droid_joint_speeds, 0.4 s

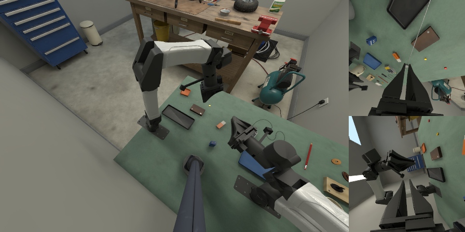R joints 57 -50 169 -23 80 -88, 238 -47 181, 38 92 -10, -9 -7 -99, 13. L joints 29 4 98 68 68 -27, 296 117 134, -4 -41 -91, 84 47 -25, 9. Camera -105 37 628, 41 28 -87, 56 -83 0

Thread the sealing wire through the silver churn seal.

[0.00, -0.01, 0.00, 0.02, 0.00, 0.00, 0.83, 0.09, -0.43, 0.44, 0.02, 0.17, -0.58, 0.94]
